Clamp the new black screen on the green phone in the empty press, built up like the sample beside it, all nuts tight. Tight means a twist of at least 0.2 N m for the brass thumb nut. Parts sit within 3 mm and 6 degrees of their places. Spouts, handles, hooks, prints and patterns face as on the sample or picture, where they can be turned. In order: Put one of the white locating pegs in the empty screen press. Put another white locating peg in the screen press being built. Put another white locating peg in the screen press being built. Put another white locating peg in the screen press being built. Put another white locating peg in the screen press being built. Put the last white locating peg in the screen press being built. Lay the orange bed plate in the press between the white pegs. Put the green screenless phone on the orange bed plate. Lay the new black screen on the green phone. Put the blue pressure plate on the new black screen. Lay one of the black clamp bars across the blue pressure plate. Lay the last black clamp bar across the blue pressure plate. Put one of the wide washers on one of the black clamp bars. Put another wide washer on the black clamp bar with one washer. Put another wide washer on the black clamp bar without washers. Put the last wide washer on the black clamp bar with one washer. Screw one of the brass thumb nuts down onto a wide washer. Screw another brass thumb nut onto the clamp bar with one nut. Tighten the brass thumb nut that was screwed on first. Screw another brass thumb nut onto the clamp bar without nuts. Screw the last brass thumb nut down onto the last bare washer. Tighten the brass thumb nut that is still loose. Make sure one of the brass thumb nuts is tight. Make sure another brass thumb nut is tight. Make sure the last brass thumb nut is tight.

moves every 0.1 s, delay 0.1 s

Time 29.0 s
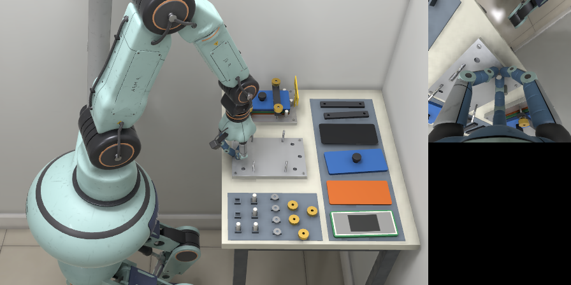C549 R516794490501600500464500593003t500490645i507505645m492505645e478655469

R500504500
R499502500
R499500500
R499498499
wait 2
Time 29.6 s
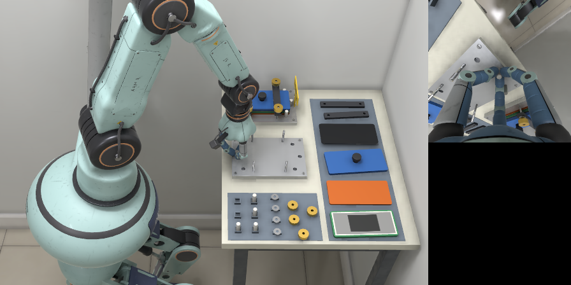C549 R515793490500600500464500593003t500490645i507505646m491505645e477655469

R500500500
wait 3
Rt500519488i478484481m522486483
R499499500t500508496i490493494m510494494
R499498500t500499500i501500500m499500500
Rt500498500i502502500m498502500
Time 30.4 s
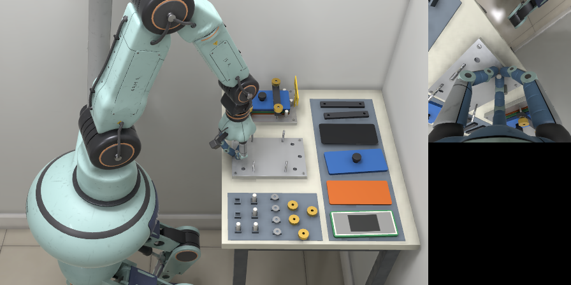C549 R515793490500600500464500593004t500489646i508505646m491505646e477655469

Rt500496500i503502500m497502500
Ri503502499
Rm498501500
Ri504502500m498501500
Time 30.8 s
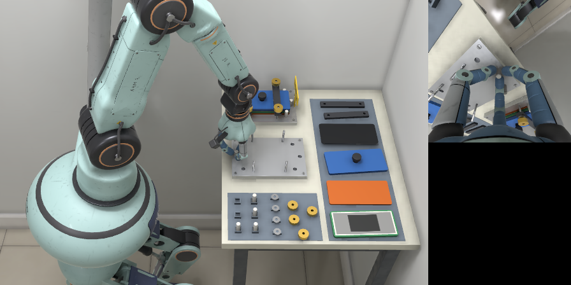C549 R515793490500600500464500593012t500485646i510507646m488507646e477654469

Rt500499500m498501500
Rt500498500i503501501m498501500
R500498500m498501501
R500492500
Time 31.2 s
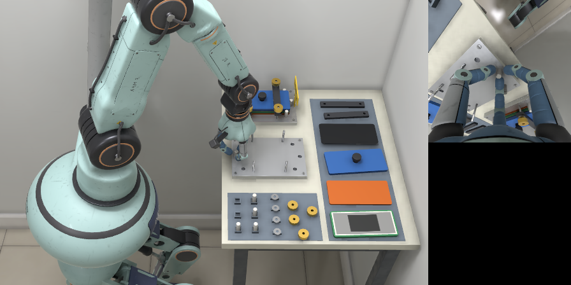C549 R515793490500600500464500593018t500483646i514509646m486508646e477654469

R500486499t500499501
R500482492
R500482482
R500485469
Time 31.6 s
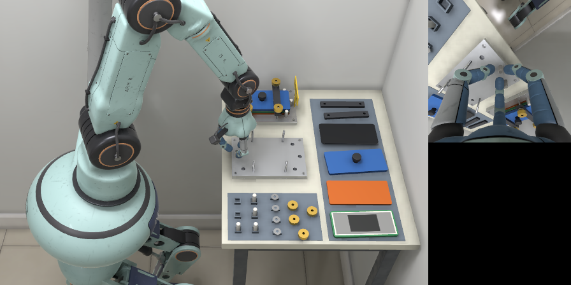C549 R515786488500600500464500593020t500482647i515509646m485509647e472652466

R500490458
R501494452
R501497451
R501499450
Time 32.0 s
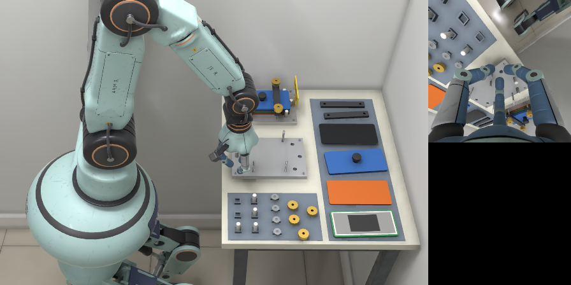C549 R516782472500600501464499593020t500482647i515509646m485509647e464650462

R501501450
R501501450
R501502451
R501503457
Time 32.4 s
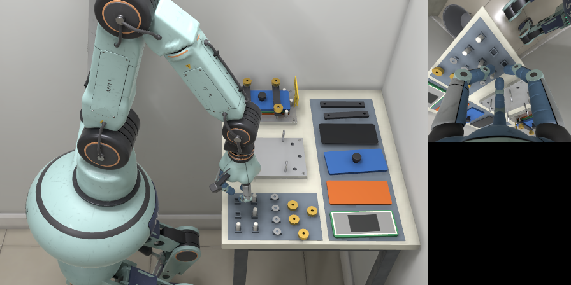C549 R516782448500600501464499593020t500482647i515509646m485509647e464650460

R500504466
R500506479
R500509490
R500507497
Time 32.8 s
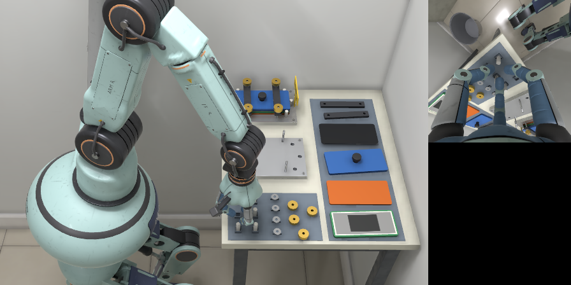C549 R516784436500600501464499593020t500482647i515509646m485509647e469651458

hold
hold
hold
hold
hold
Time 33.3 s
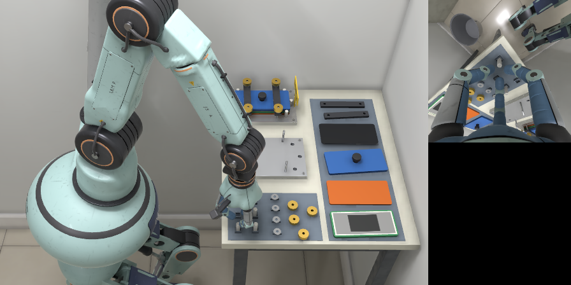C549 R516786435500600500464500593020t500482647i515509646m485509647e470652457

hold
R499508498
R498515496
R499516497
R500512499
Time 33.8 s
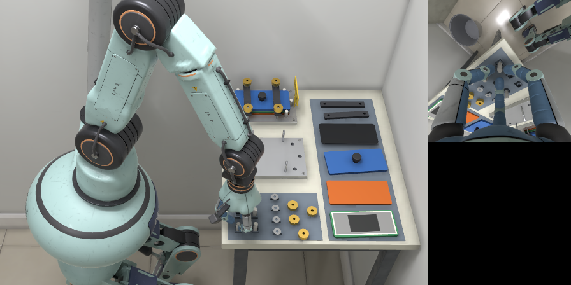C549 R515790434500600500464500593020t500482647i515509646m485509647e473653456

R499507500
hold
hold
hold
Rt500506500i496498501m505497500
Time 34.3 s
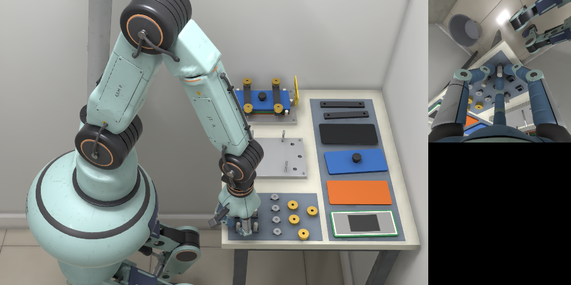C549 R515792434500600500464500593020t500482647i515509646m485509647e476654454

hold
Rt500506500i496497500m505497500
Rt500506499i494496499m505497499
Rt500506500m505497500
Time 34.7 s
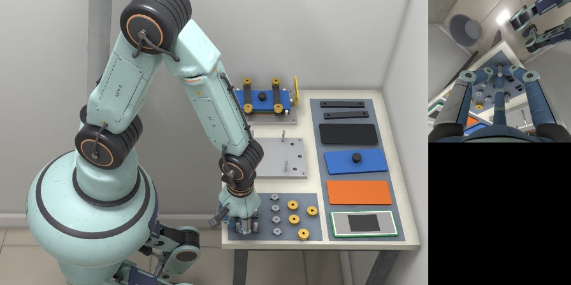C549 R515792434500600500464500593009t500488647i511506647m489506647e476654454

Rt500504498i494497497m506497497
Rt500513492i483490488m517490488
Rt500521485i474485478m526484478
Rt500523484i471483476m529484476
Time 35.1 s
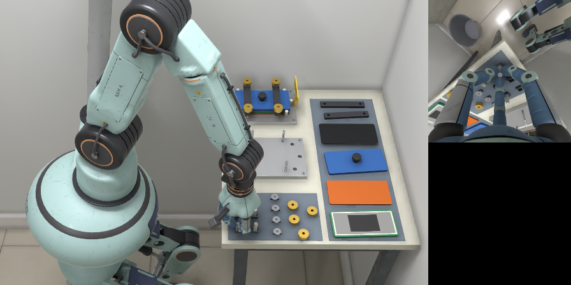C549 R515792434500600500464500593004t500490646i509505647m491505646e476654454

Rm528484477
Rt500522486
hold
hold
R500492500
